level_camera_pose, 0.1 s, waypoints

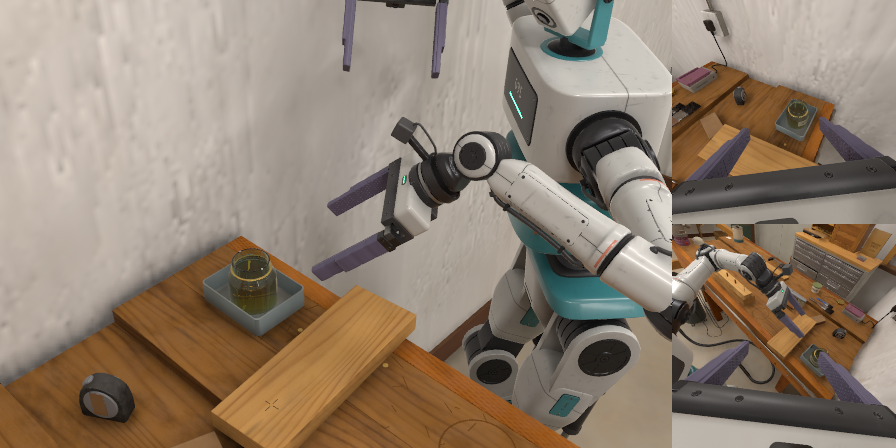R 87 511 1120, -9 66 -75, -100 -6 7, 128. L -8 673 886, -75 64 17, 15 -9 98, 128. Camera 1810, 0 59 81, 100 0 0
R522628530491566425400494507128 L498668471425564517515491598128

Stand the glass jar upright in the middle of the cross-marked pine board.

R522628530491566425400495507128 L485682484425564515516495599128
